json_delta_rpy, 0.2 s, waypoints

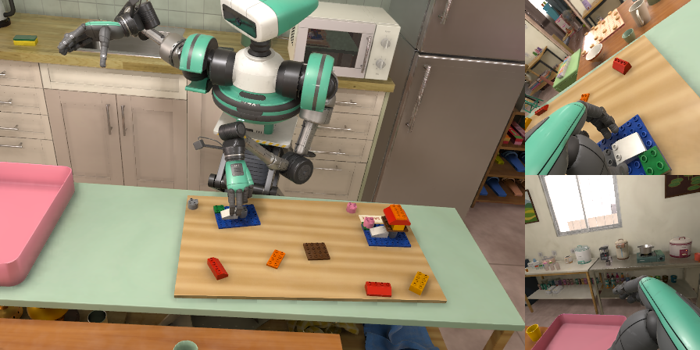R 388 -426 1225, 77 -11 -63, 6 -97 24, 96, tips 15 -12 123, 21 106 124, 4 106 125, -13 107 122, -28 104 102. L 433 35 857, -1 3 -100, -89 -46 0, 43, tips 14 -18 124, 23 -76 125, 6 -75 125, -10 -40 64, -21 -38 58. Base. Camera 1468 273 1677, -83 -13 -55, -21 97 10

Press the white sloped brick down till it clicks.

{"right": {"position": {"x": -0.1, "y": 0.0, "z": -0.2}}, "left": {"position": {"x": 0.1, "y": -0.1, "z": 9.7}, "rotation": {"roll": 0.1, "pitch": 0.0, "yaw": 0.0}, "grip": 0.45, "thumb": {"thumb_x": 0.2, "thumb_y": 0.0, "thumb_z": 0.0}, "index": {"index_x": 0.0, "index_y": 0.3, "index_z": 0.0}, "middle": {"middle_x": 0.0, "middle_y": -0.1, "middle_z": 0.0}, "ring": {"ring_x": 0.0, "ring_y": 0.3, "ring_z": 1.3}, "little": {"little_x": 0.5, "little_y": -0.4, "little_z": 0.9}}}
